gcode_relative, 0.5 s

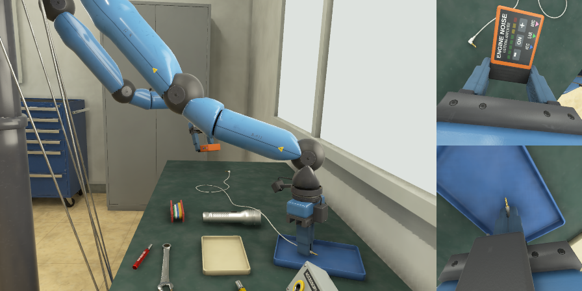R 436 -639 19, 3 -6 -100, -98 -21 -1, 5. L 605 63 111, -5 -48 -88, -100 6 2, 59. Base. Camera -137 -1076 400, 57 80 -20, 82 -58 3

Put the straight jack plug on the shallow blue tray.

T1 G91 G1 X0.0 Y0.0 Z0.0 A0.0 B0.0 C0.0 S27.7
T2 G91 G1 X0.0 Y0.0 Z0.0 A0.0 B0.0 C0.0 S49.4
